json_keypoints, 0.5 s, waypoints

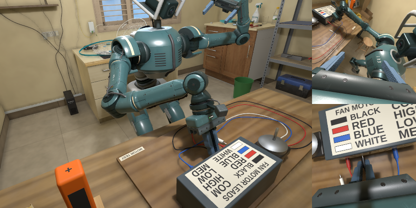R 617 -233 63, 42 0 -91, 0 -100 0, 10. L 242 183 384, -1 -83 -56, -93 -20 31, 110. Base. Camera 867 -602 460, -72 49 -49, 58 81 -4
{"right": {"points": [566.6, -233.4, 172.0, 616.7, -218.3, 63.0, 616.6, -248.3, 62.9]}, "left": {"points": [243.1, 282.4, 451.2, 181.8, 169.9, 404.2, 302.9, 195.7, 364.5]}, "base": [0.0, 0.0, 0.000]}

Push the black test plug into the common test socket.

{"right": {"points": [581.6, -233.7, 172.1, 631.3, -224.1, 62.9, 631.2, -244.1, 62.9]}, "left": {"points": [243.7, 282.4, 451.0, 182.5, 169.9, 404.1, 303.5, 195.6, 364.3]}, "base": [-0.3, 0.0, 0.000]}
